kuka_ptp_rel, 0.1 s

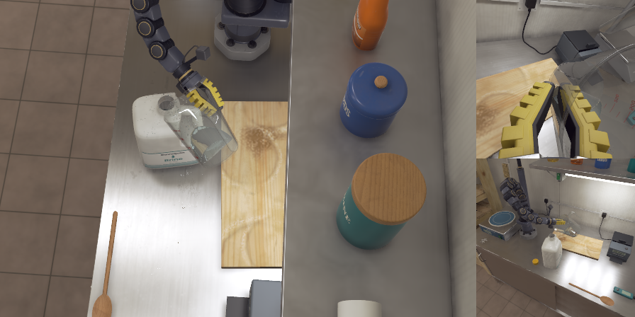R joints 38 8 19 32 48 17 25, 383 -56 311, 62 71 -32, 78 -56 26, 1. Camera 1089 -8 1746, -38 1 -93, -6 100 4

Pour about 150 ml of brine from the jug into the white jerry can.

PTP_REL {A1 -2.13, A2 -0.59, A3 -2.03, A4 -0.21, A5 1.08, A6 -0.49, A7 3.11}
GRIP(0.0)
